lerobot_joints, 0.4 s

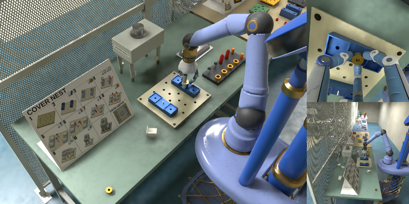R joints 54 27 49 117 -28 48 -163, 443 -94 63, 0 0 -100, -99 11 0, 25, tips 0 -21 146, 18 10 146, -17 10 147. Torso joints 523. Base. Camera -164 778 1146, 45 -47 -76, -72 -69 0
{"j1.pos": 54.0, "j2.pos": 27.5, "j3.pos": 48.6, "j4.pos": 117.3, "j5.pos": -28.2, "j6.pos": 47.6, "j7.pos": -162.7, "grip.pos": 17, "thumb_x.pos": 0.0, "thumb_y.pos": -20.6, "thumb_z.pos": 146.5, "index_x.pos": 18.1, "index_y.pos": 10.4, "index_z.pos": 146.2, "middle_x.pos": -17.1, "middle_y.pos": 9.7, "middle_z.pos": 146.7, "t1.pos": 522.6, "forward.pos": 0.0, "left.pos": 0.0, "turn_left.pos": 0.0}

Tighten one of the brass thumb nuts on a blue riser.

{"j1.pos": 53.7, "j2.pos": 27.4, "j3.pos": 48.4, "j4.pos": 117.3, "j5.pos": -28.0, "j6.pos": 47.5, "j7.pos": -161.8, "grip.pos": 4, "thumb_x.pos": 0.0, "thumb_y.pos": -3.9, "thumb_z.pos": 138.8, "index_x.pos": -1.3, "index_y.pos": -1.4, "index_z.pos": 135.6, "middle_x.pos": 3.1, "middle_y.pos": -2.3, "middle_z.pos": 135.0, "t1.pos": 522.6, "forward.pos": -0.1, "left.pos": 0.3, "turn_left.pos": 0.0}
